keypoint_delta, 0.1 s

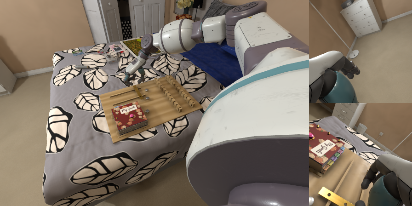R -120 527 697, -1 100 -1, -90 -2 -43, 16, tips 24 33 133, 26 83 135, 8 54 93. L -712 224 -62, 0 100 0, 87 0 -50, 119, tips 22 14 152, 30 -130 154, 6 -130 154. Base. Head -60 45. Camera 1298, 0 71 71, 100 0 0

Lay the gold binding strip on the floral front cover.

R499524509498499501506500505t500500500i500500500m501500500 L500500499 B500500500 E501500
